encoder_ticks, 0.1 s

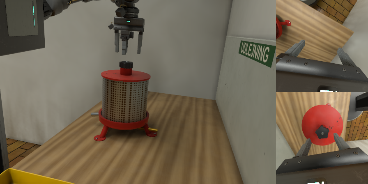R joints 120 -4 -114 80 -70 34 90, 541 -3 343, 0 0 -100, -99 11 0, 76. L joints 125 49 -128 106 -74 19 143, 495 395 296, 0 0 -100, 0 100 0, 110. Torso joints 746. Base. Camera 600 -858 426, -1 96 -28, 100 3 7
3410,2006,753,2958,1257,2429,3068,76,3473,2600,588,3260,1211,2260,3675,110,746,0,0,2048

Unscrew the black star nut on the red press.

3404,2004,758,2951,1249,2426,3321,76,3472,2600,588,3260,1212,2259,3675,110,747,0,0,2048
